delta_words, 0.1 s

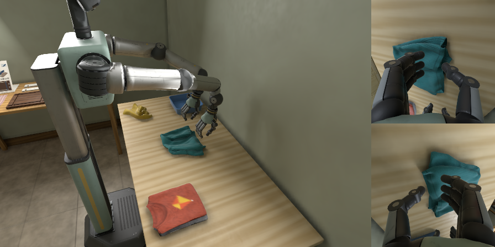R 114 784 1024, -24 97 -9, -91 -25 -33, 32, tips 0 -26 145, 23 24 146, 0 24 146, -23 24 146. L 22 776 1196, -29 95 -10, 90 30 32, 36, tips 0 27 145, 23 -26 146, 0 -26 147, -23 -26 146. Base. Camera 897, 0 57 82, 100 0 0

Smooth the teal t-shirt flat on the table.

R left 1 down 14 tipaway 0 close 1t500500500i500499500m500499500r500500500 L down 15 tipaway 0 close 1t500500500i500499500m500500500r500500500 B500500500
